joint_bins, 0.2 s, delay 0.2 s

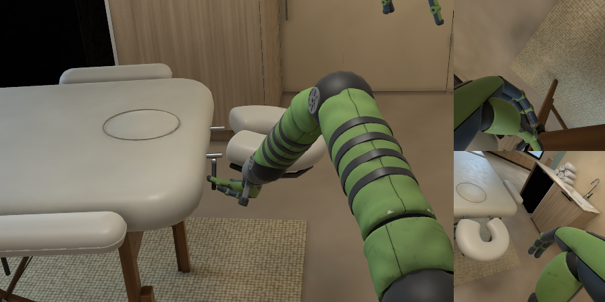R joints 11 5 7 94 -21 44 -1, 613 -381 1021, 0 0 -100, 100 0 0, 118, tips 15 -28 141, 23 110 144, 6 110 144. L joints -35 78 -33 73 -4 -10 -105, 875 -2 630, 94 27 -22, -1 67 75, 27, tips 15 -21 147, 23 -62 144, 6 -62 144. Torso joints 274. Camera -295 747 1483, 73 -49 -48, -59 -80 -8

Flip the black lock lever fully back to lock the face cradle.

128 128 128 128 128 128 128 255 128 128 128 128 128 128 128 128 128 128 128 128 127 128 128 128 57 128 128 128 128 128 128 128 128 128 128
